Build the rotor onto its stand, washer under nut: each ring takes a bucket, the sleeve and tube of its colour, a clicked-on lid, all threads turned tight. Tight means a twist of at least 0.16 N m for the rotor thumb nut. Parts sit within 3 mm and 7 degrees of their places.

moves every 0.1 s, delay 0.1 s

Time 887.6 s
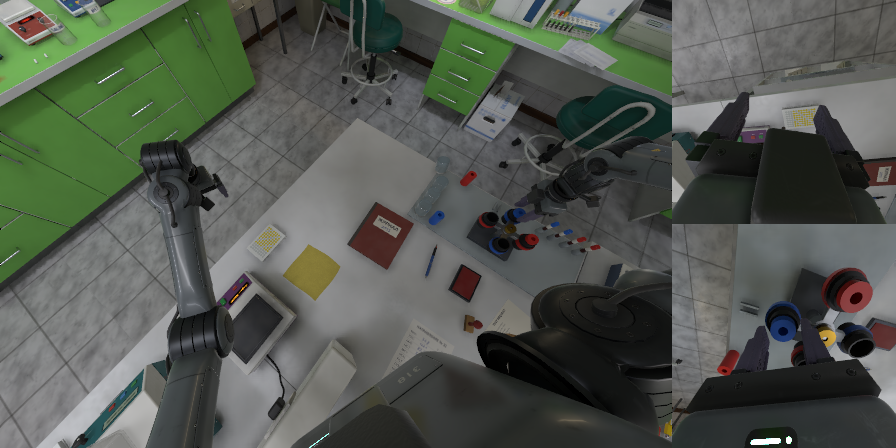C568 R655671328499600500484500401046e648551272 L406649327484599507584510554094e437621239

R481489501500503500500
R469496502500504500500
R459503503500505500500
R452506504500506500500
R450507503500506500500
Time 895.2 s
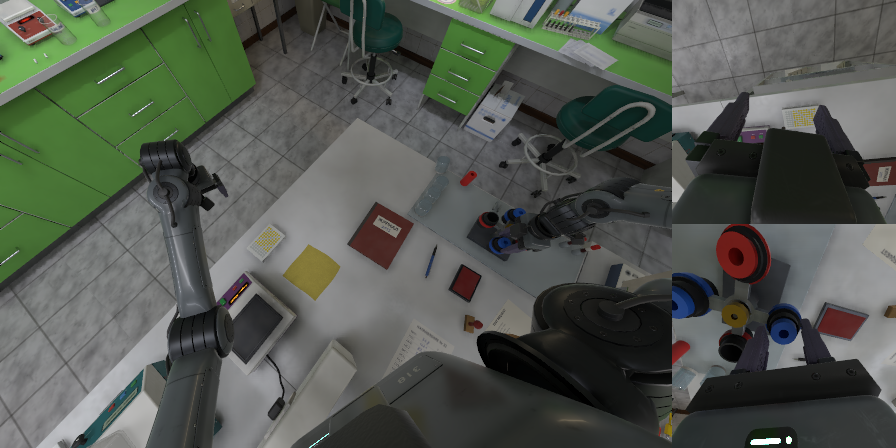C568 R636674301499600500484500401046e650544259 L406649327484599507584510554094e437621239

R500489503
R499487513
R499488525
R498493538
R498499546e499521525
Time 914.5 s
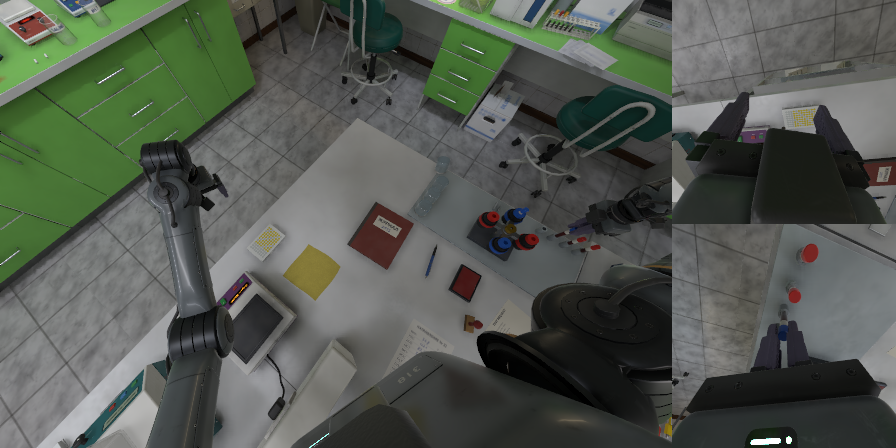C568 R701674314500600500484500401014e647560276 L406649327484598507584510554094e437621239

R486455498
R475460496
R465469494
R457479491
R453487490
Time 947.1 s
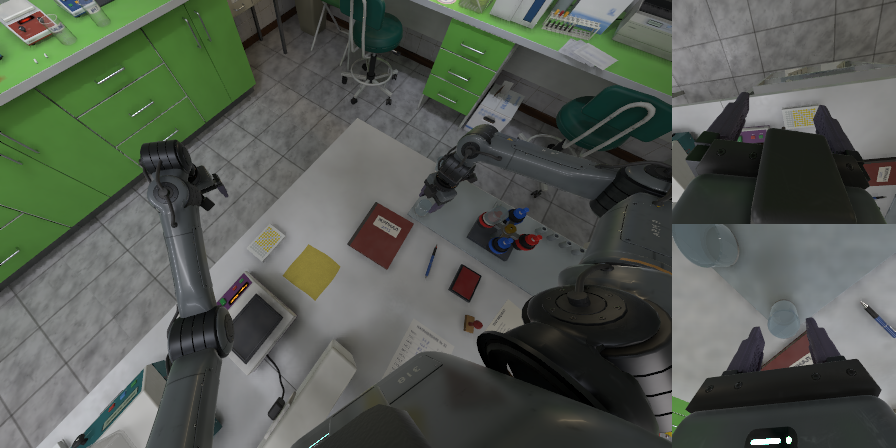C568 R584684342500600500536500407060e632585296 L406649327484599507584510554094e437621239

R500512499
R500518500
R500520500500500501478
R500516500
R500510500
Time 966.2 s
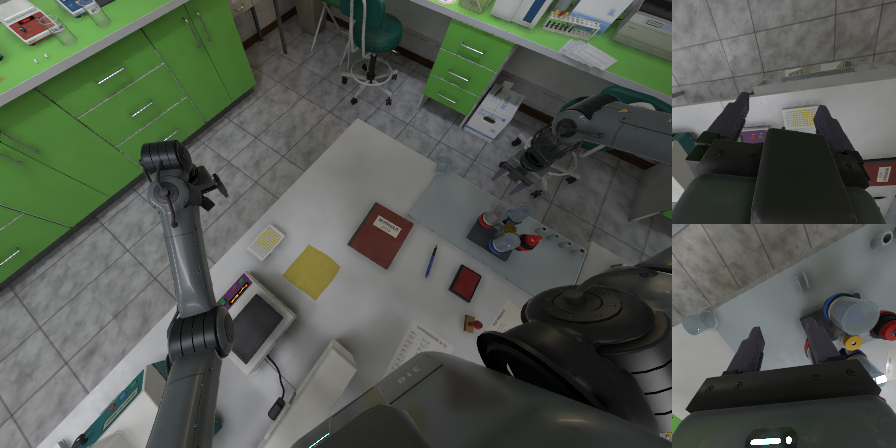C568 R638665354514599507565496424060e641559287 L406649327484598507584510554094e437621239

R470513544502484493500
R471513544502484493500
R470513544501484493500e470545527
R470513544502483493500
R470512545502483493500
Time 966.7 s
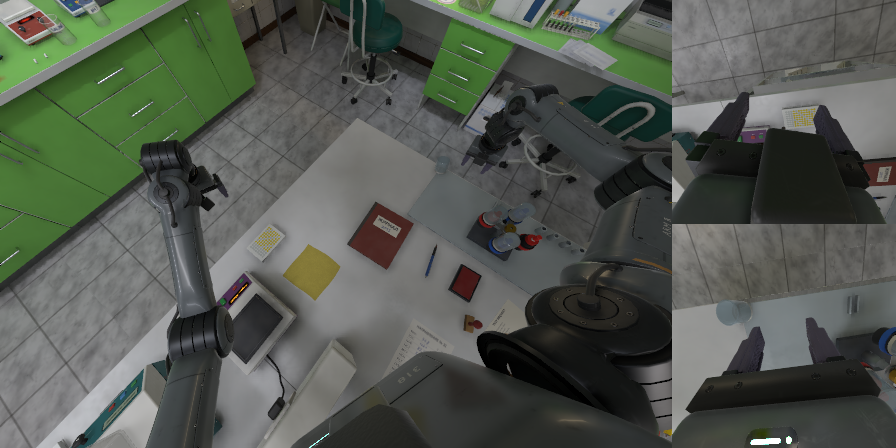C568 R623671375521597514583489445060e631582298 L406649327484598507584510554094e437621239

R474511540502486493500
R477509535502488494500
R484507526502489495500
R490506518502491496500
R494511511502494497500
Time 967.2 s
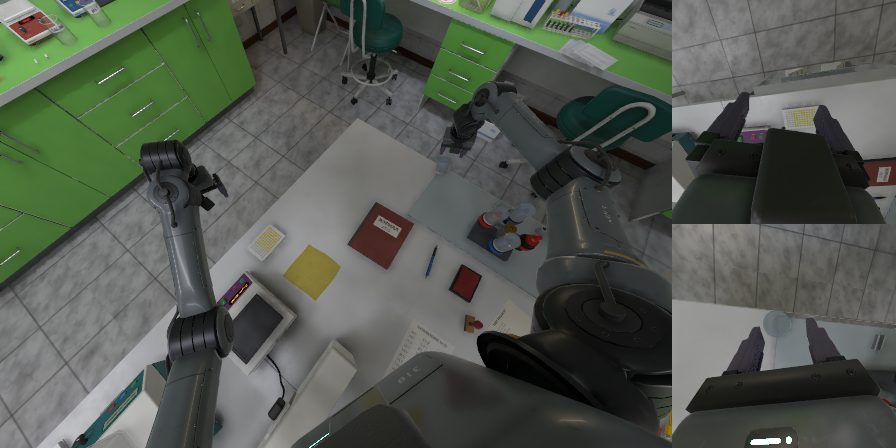C568 R611677394527594522593481468060e612593310 L406649327484598507584510554094e437621239

R495516508501498499500
R497516503
R500510500
R502505499
hold
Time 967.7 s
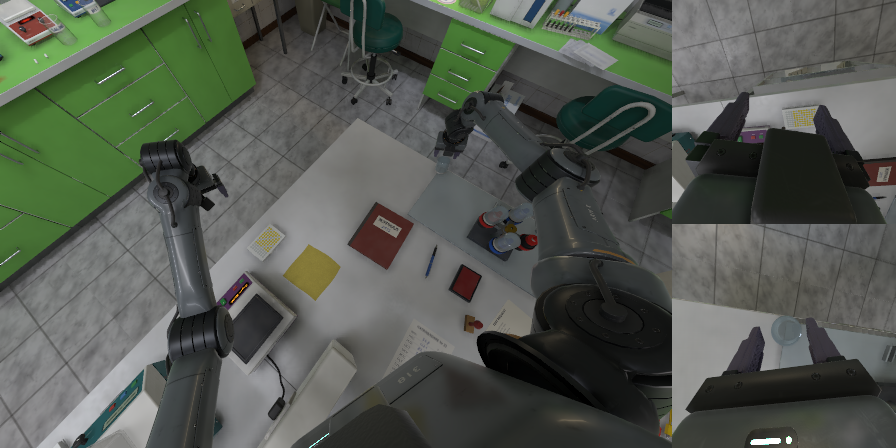C568 R610683396528593523593480469060e609595311 L406649327484599507584510554094e437621239

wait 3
R500500500
hold
hold
R500501500501499499500
R500502499503499498500
R501504498505499496500
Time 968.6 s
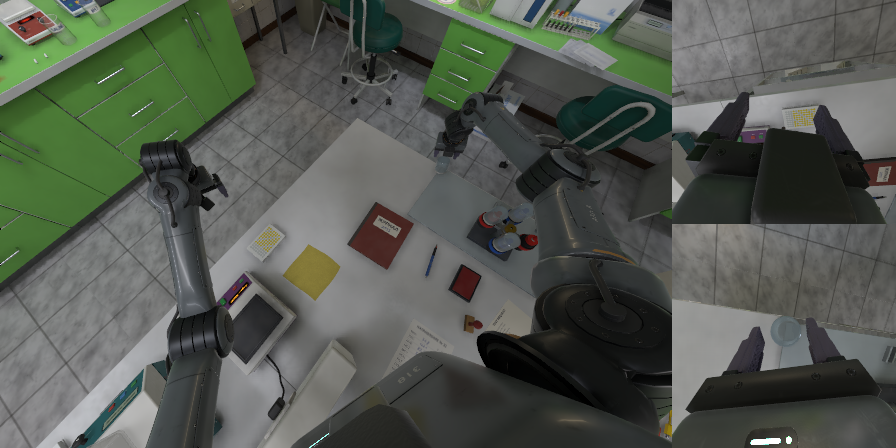C568 R610683396528593524593480470060e609595311 L406649327484598507584510554094e437621239

R501507496506498495500
R501511496505498496500
R502515496503499498500
R503517497
R503517497500500500478
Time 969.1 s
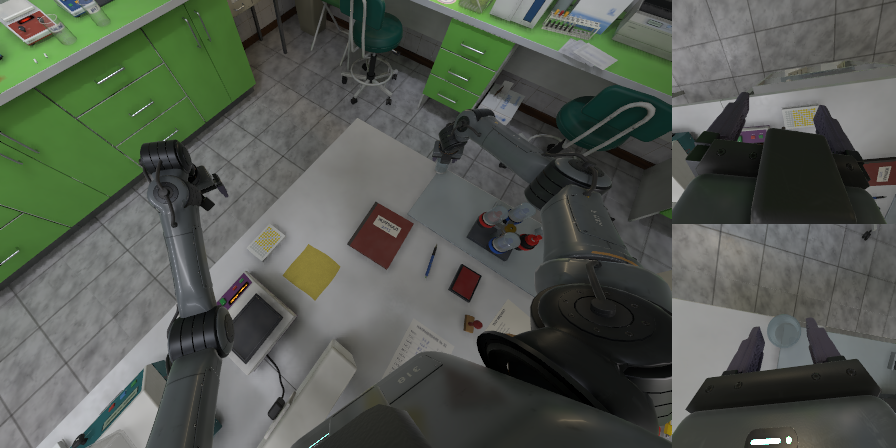C568 R610688394533588533592476470060e614597307 L406649327484599507584510554094e437621239

R502514497500500500500
R501509499
hold
hold
hold
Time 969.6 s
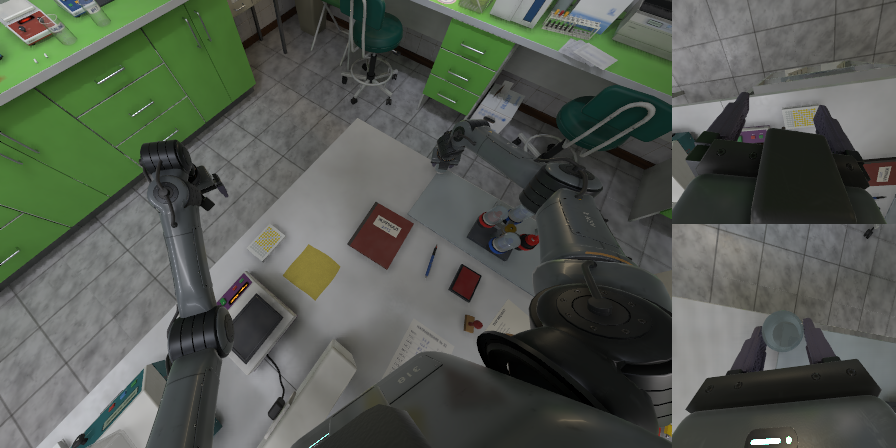C568 R611694393533588533592476470048e613600307 L406649327484598507584510554094e437621239

R500500499
hold
R501499500
R501494500
R502487498
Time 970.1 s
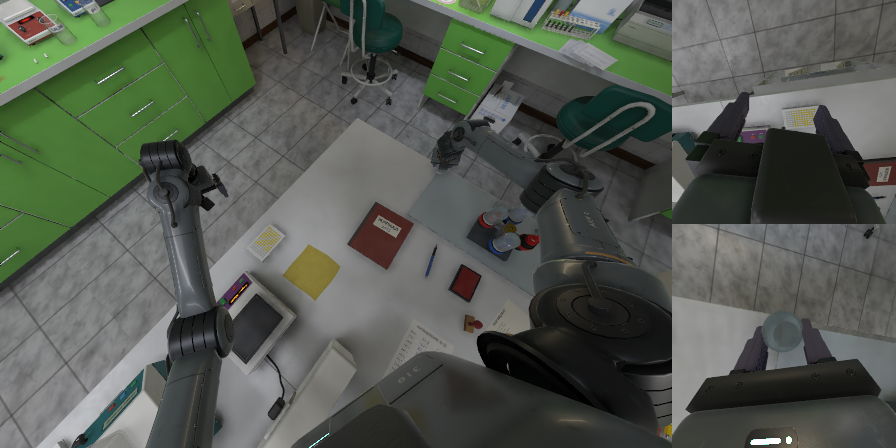C568 R612694393534588533592476470048e614599307 L406649327484598507584510554094e437621239

R506478490500501501500
R511472480500502502500
R517471471500503503500
R520472465500504503500
R521473462500504503500
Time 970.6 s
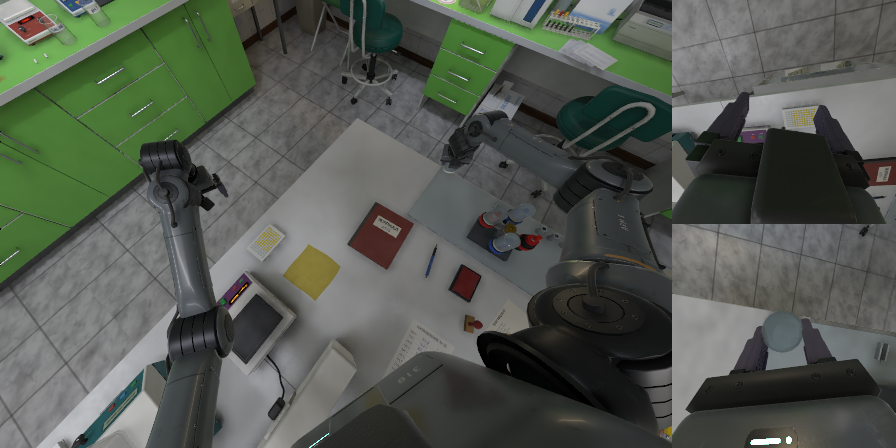C568 R616682385532589533592479467048e625590301 L406649327484599507584510554094e437621239

R521472461500503504500
R521473461499503504500
R521473461499504504500
R521473462500504504500
R521473462500504503500
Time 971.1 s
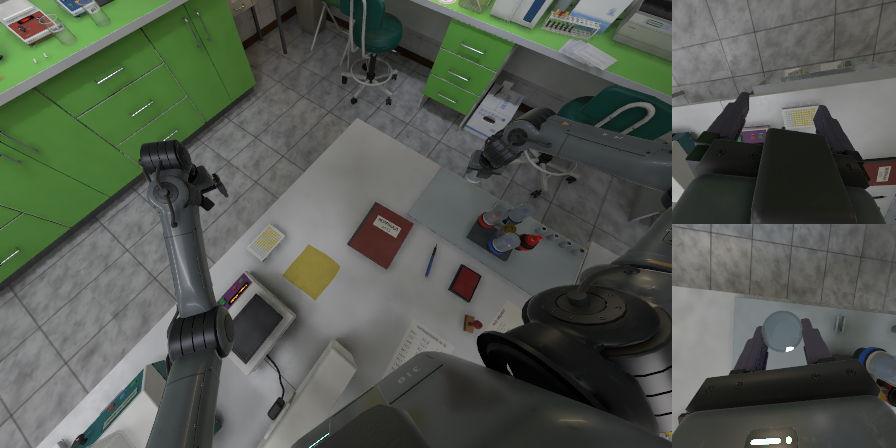C568 R627667364529591531591484461048e640565289 L406649327484599507584510554094e437621239

R521473461499503504500
R521472461499503504500
R522472462500504504500
R522473462500504504500
R521473462500503503500e498464460
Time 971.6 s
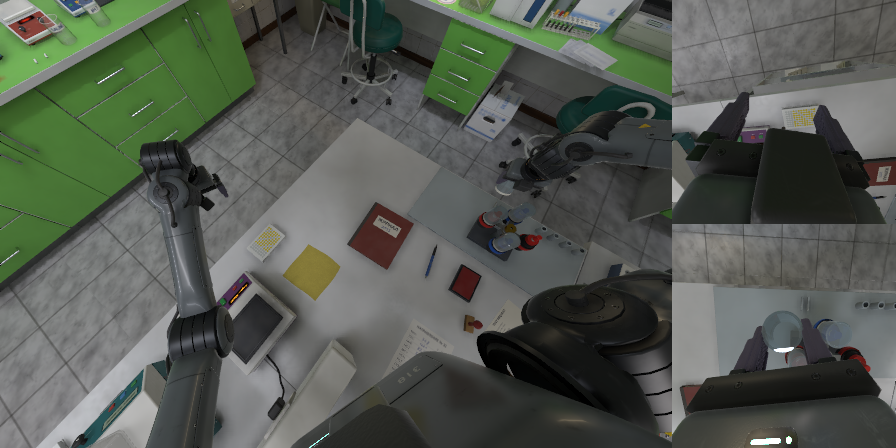C568 R639652343525592529589490455048e643536273 L406649327484599507584510554094e437621239

R521473462500504503500
R521475461500505504500
R522479460500505505500
R523489459500505505500
R522501460500504504500
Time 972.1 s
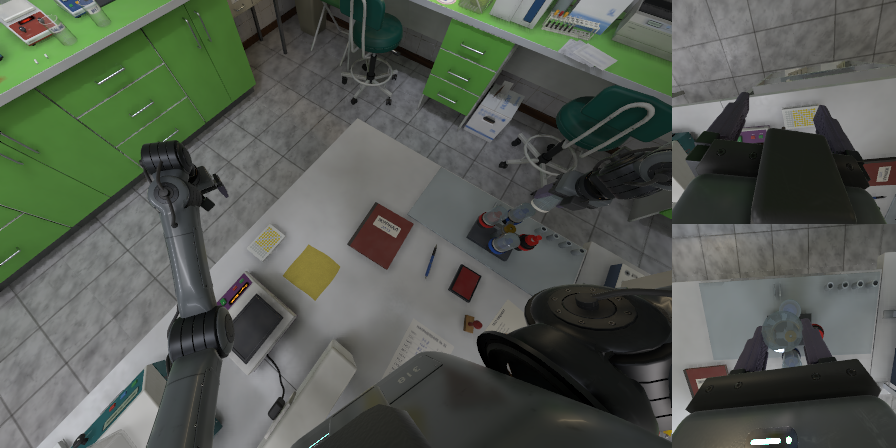C568 R651638322521594528585497448048e640519250 L406650327484599507584510554094e437621239

R518518467500502503500
R514533476
R508542486
R504542493e515527513
R501537497
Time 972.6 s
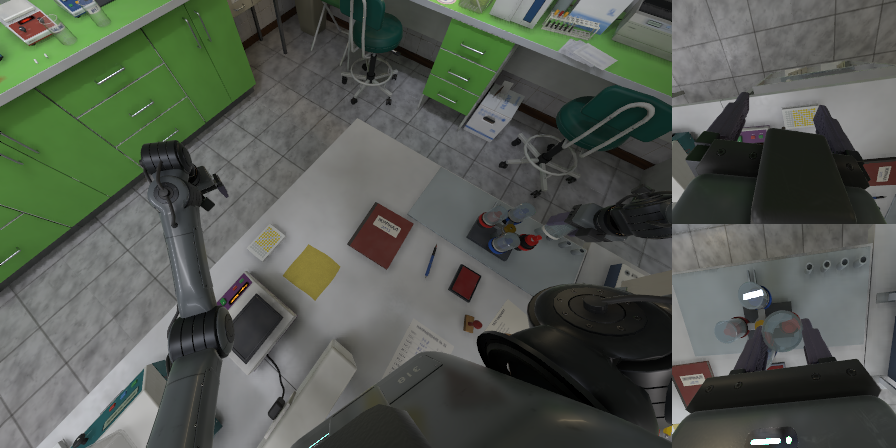C568 R660653306517595527583501445048e644526245 L406650327484599507584510554094e437621239

R501529499
R500519500
R500511500
R500505500
hold
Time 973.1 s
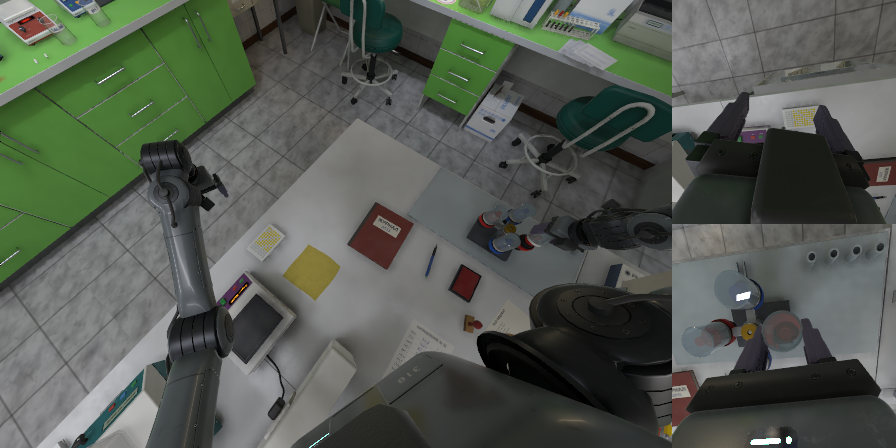C568 R660664305518595527583500445048e647532250 L406649327484598507584510554094e437621239

hold
hold
hold
hold
R500501500
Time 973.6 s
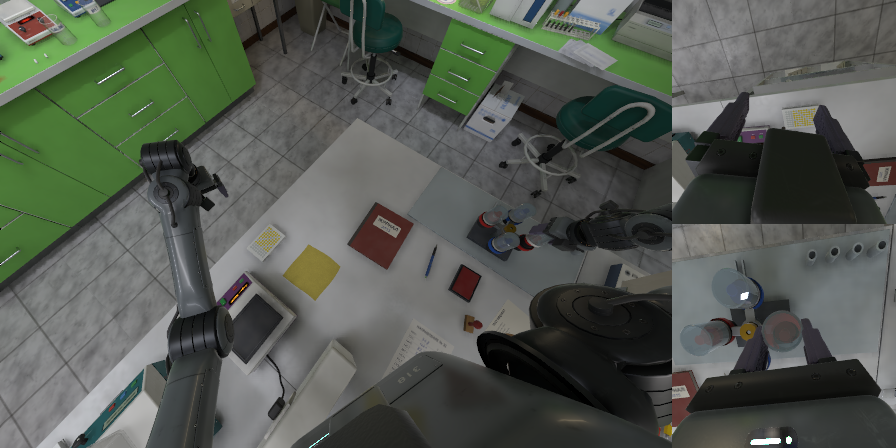C568 R660665305518595527583500445048e647532250 L406649327484598507584510554094e437621239

R501503501
R501505501501500501500
R499504499
R498504497501500500500
R497505497502500499500
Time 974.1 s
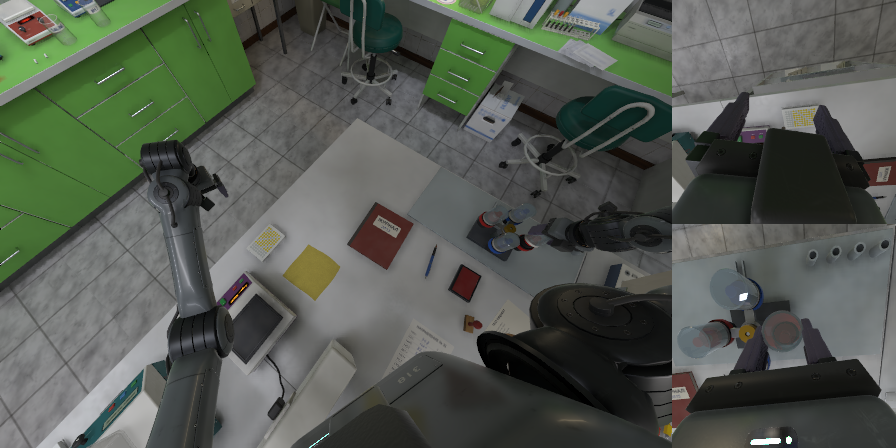C568 R660666305518594529583501445048e647533250 L406649327484599507584510554094e437621239

R497506497503500498500
R497508497505500497500
R497508497507500496500
R497509497506500496500
R498509497504500497500
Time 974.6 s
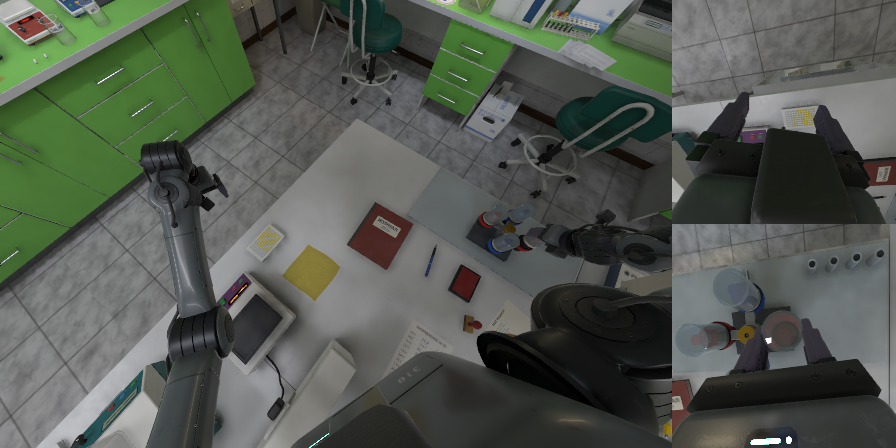C568 R660667305525588540583502444048e648534248 L406650327484599507584510554094e437621239

R498510498502500498500
R498511498
R499501499500500500500
R499500499498500501500
hold
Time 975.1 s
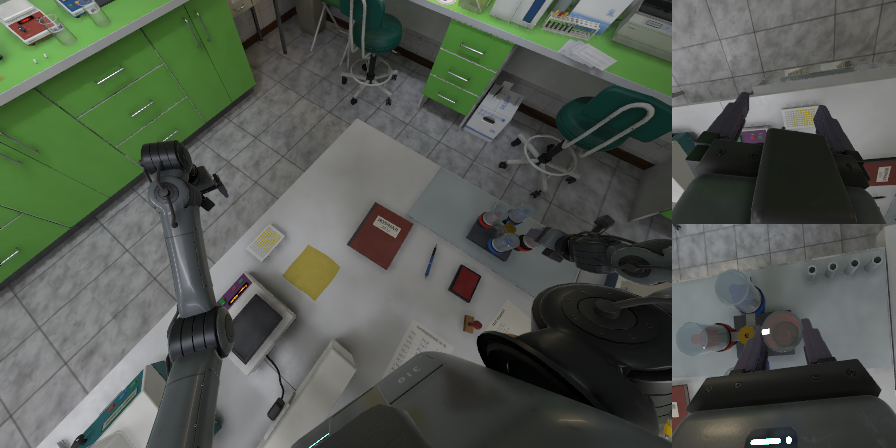C568 R660667304528585545583502444048e649536247 L406650327484599507584510554094e437621239

hold
R499502500
hold
hold
R499499499499500501500
R499495499
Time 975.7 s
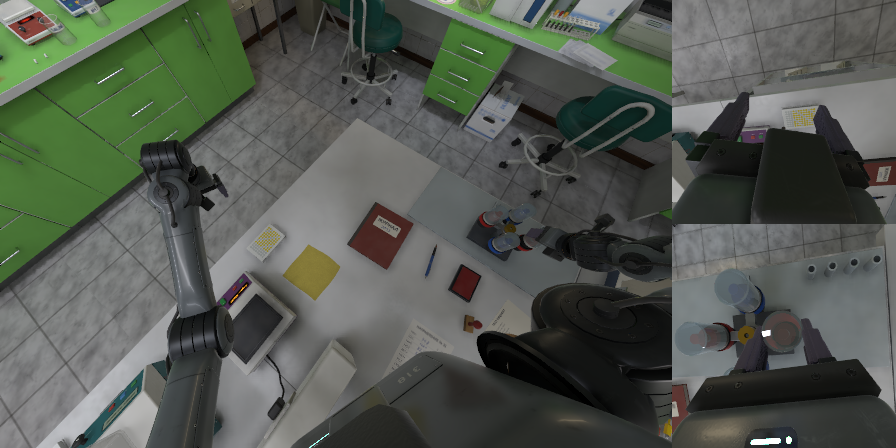C568 R660667304528586543583501444048e648535248 L406649327484599507584510554094e437621239

R500494500497499502500
R501494501495499503500
R502495502494500504500
R501496502494501504500
R501497501495500503500
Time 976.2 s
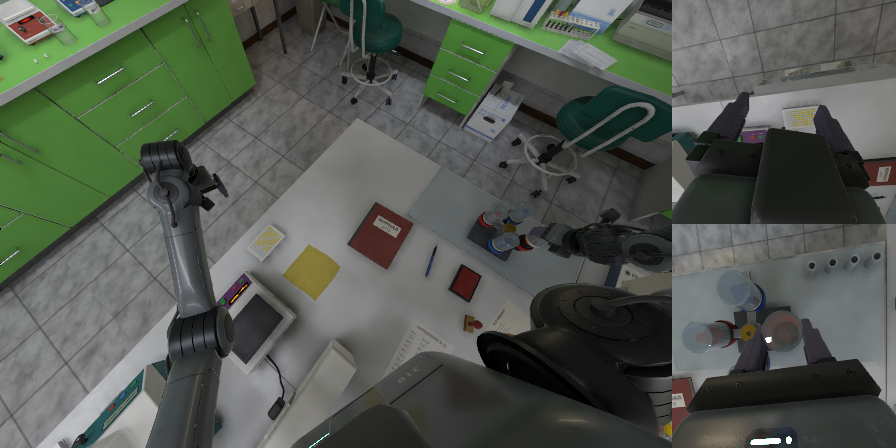C568 R660664305522590537583502445048e647531248 L406649327484598507584510554094e437621239

R501497501497500502500
hold
hold
hold
hold
hold
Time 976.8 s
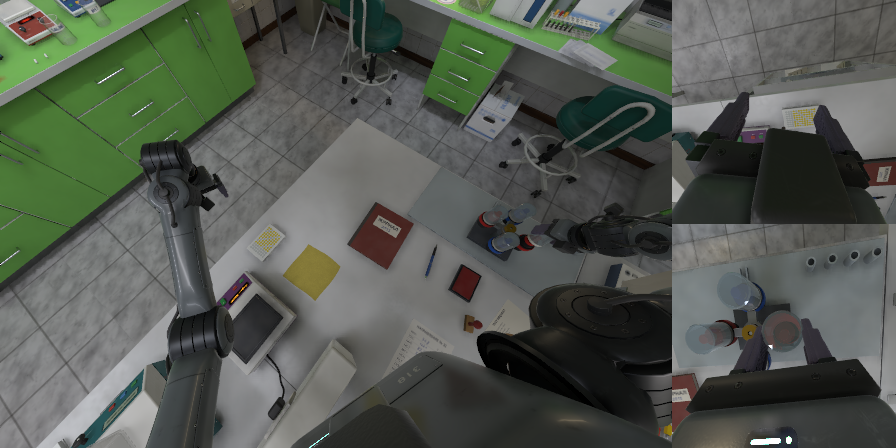C568 R660663305520592533583502444048e646530249 L406649327484598507584510554094e437621239

hold
R500503502501500499500
R501504503502500498500
R502505502502500498500
R501505501502500499500
R501505501
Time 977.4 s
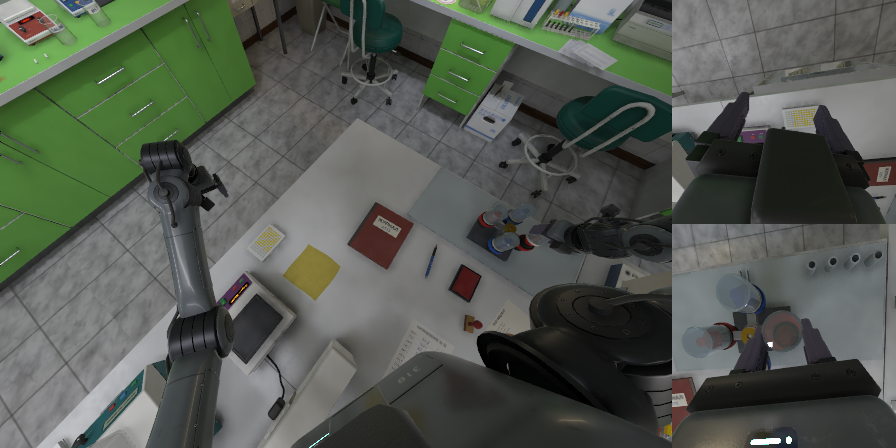C568 R661665306522591535583501444048e647532249 L406649327484598507584510554094e437621239

R500504499
R498504498
R497505497502500499500
R497506497504500497500
R497508497506500496500
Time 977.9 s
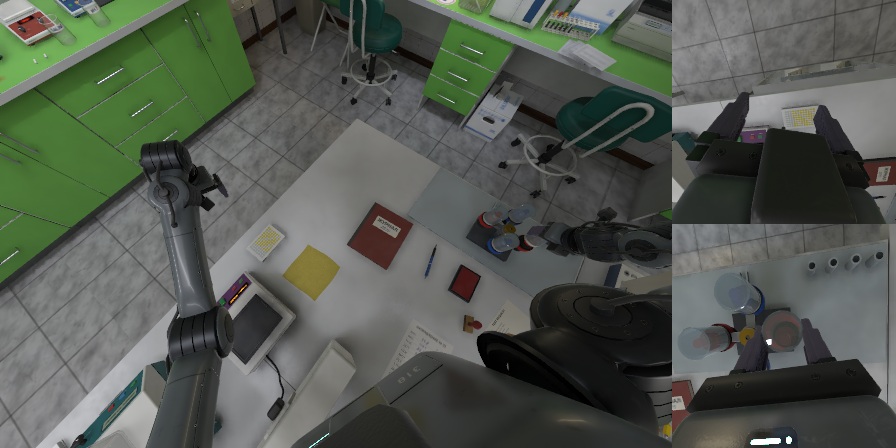C568 R661666306525589539583502444048e648534249 L406649327484599507584510554094e437621239

R496509497507500495500
R496510497507500495500e506514498
R495511496505500496500
R495511495503500497500
R498501498499500501500
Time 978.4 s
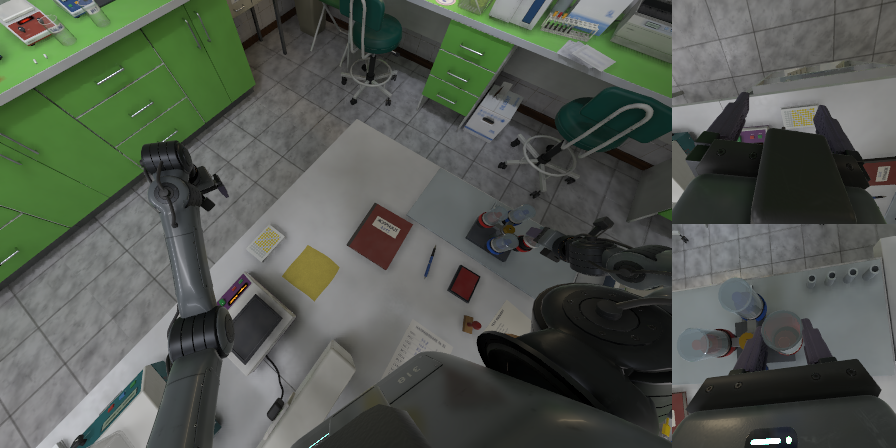C569 R657671304532581550583502444048e646542246 L403654325484599507584510554094e433625237

hold
hold
hold
R499500499
hold
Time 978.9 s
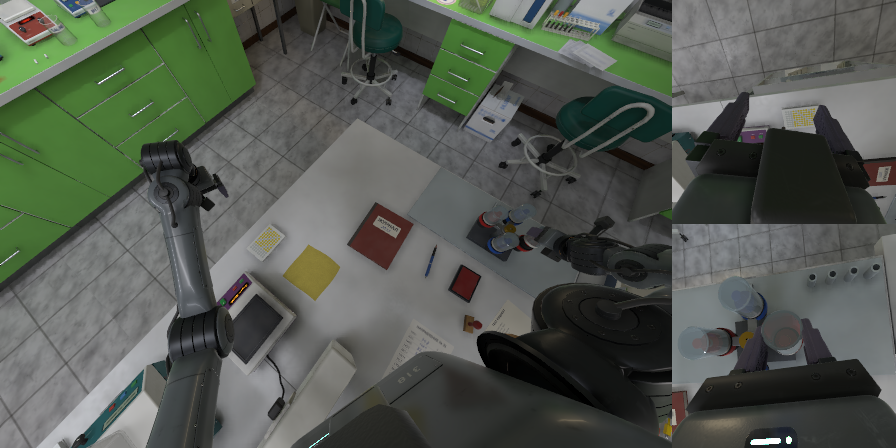C568 R661667306531582549583502444048e649537248 L406650327484599507584510554094e437621239

R499499499
R500494499
R500487500
R501476503
R502467507
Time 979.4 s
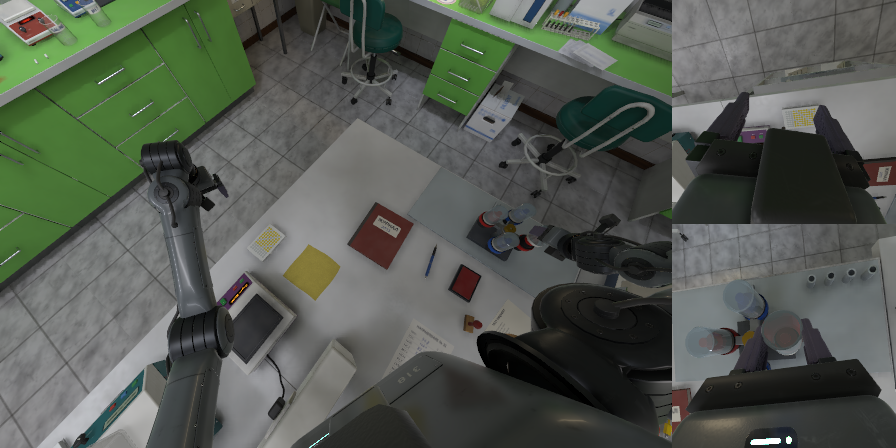C568 R661661306530582548583502444048e647532245 L406650327484598507584510554094e437621239

R497468514501500499500
R489475523502500498500e495490497
R480487533503500497500e502504508
R474498540504500497500
R472502543505500497500
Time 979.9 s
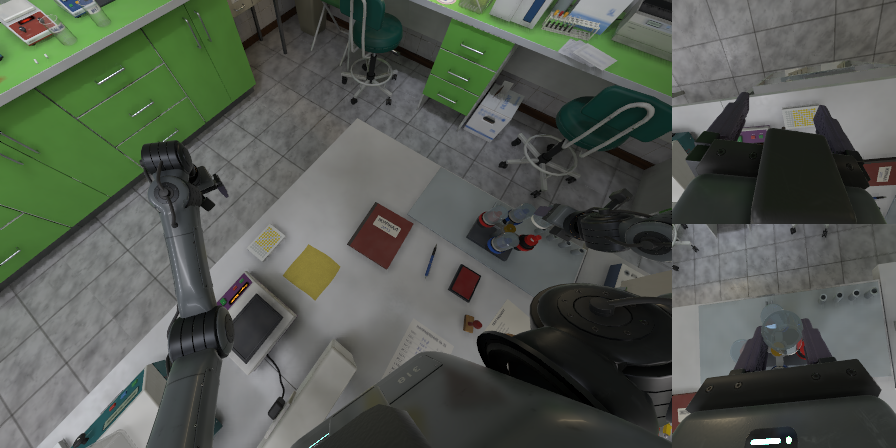C569 R650655319533579552583501444047e643534245 L402654325484598507584510554094e433625238

R472502544505500496500
R472504543505500496500
R472506542505500496500e505533532
R473511541505500495500
R473517540506500495500
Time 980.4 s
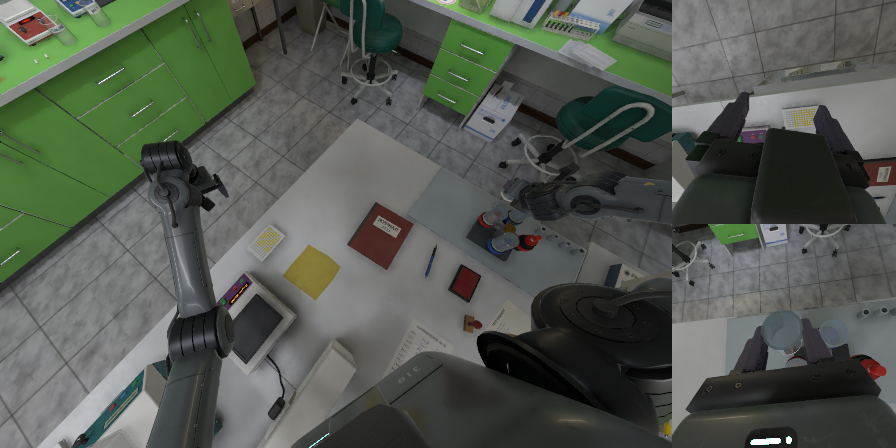C569 R636657340538572558583501444047e645546259 L402654325484598507584510554094e433625237

R476526536505500496500
R479533530503500498500
R484540522
R489545515
R494547508
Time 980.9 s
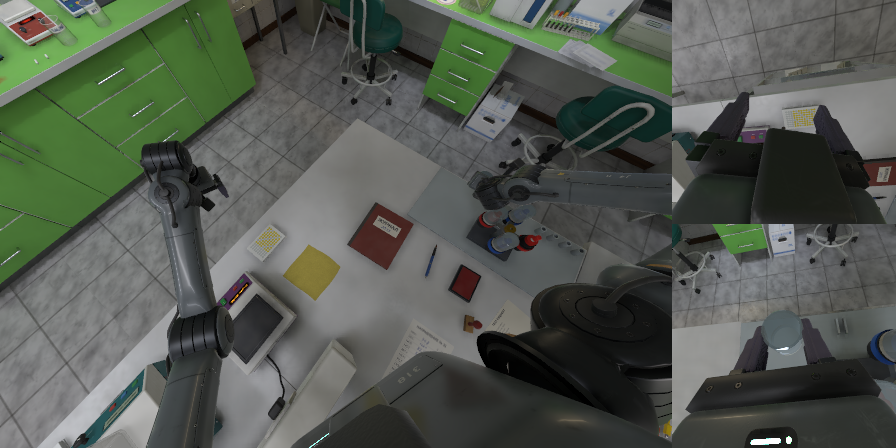C569 R624677357542566562583500444047e639570283 L402654325484598507584510554094e434625237

R497545503
R499538500
R501529499
R501519499
R500511500
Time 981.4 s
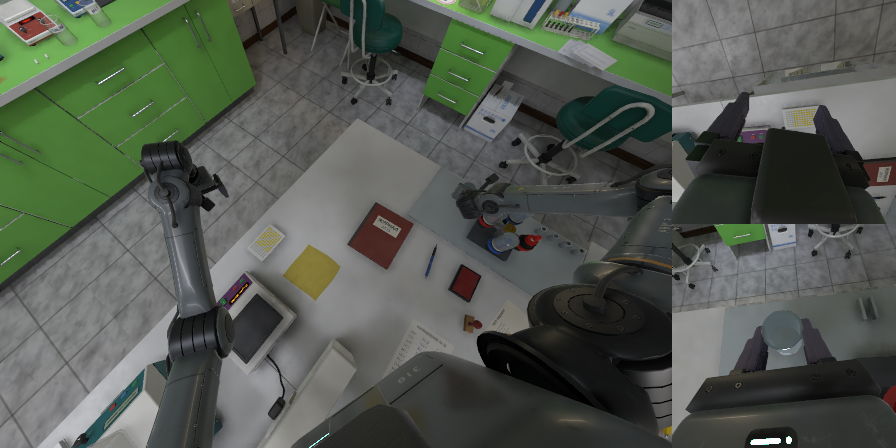C569 R624696358542566562583500444047e634583290 L402654325484598507584510554094e434625238

R500505500
hold
hold
hold
R501502500501500499500
R501503501
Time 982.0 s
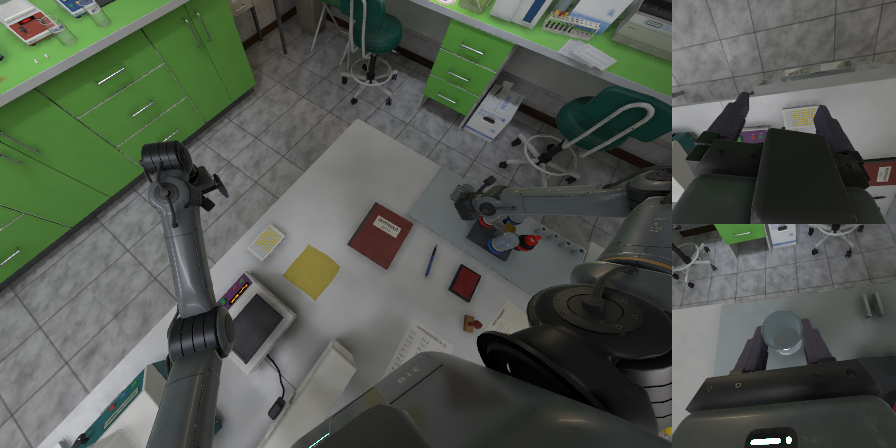C569 R624697358542566562583500444047e633584290 L402654325484599507584510554094e433625238

R500503500
R500502500
R500502500
R500503500
R500503500
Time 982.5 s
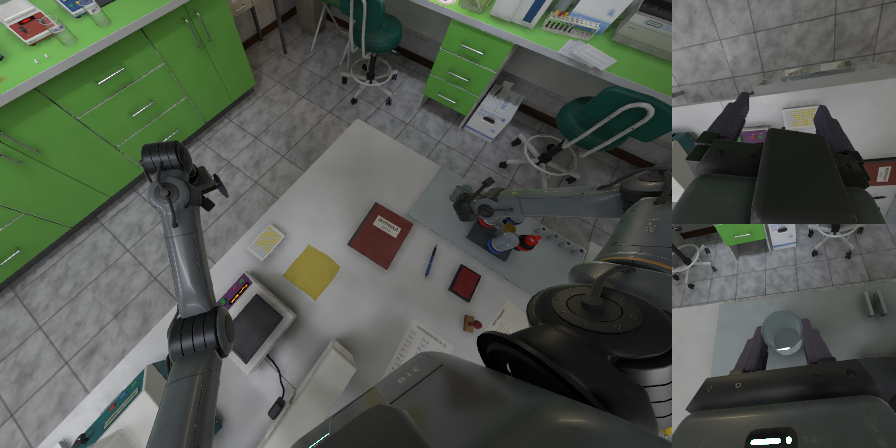C569 R624699358542566563583500444047e633585291 L402654325484598507584510554094e433625238

R500500500
hold
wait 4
R500500500500500500513
R500499500
hold
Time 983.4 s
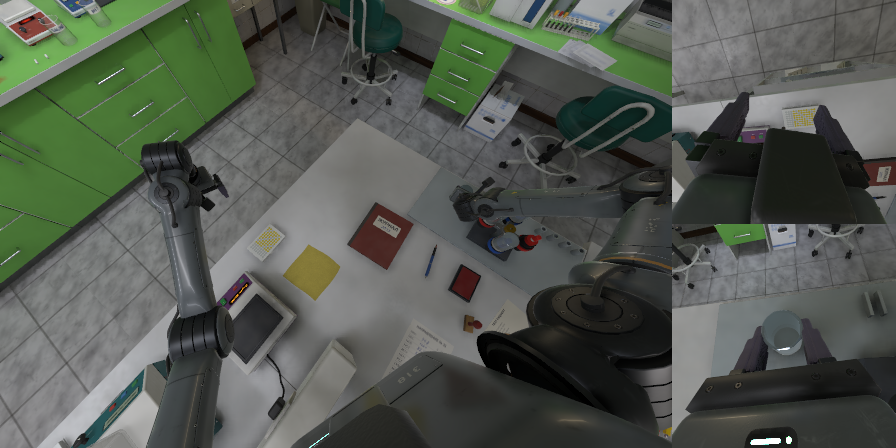C569 R624699358542565563583500444047e633585290 L402654325484598507584510554094e433625238

hold
hold
R500499500
R500495500
R500489500
R501481501
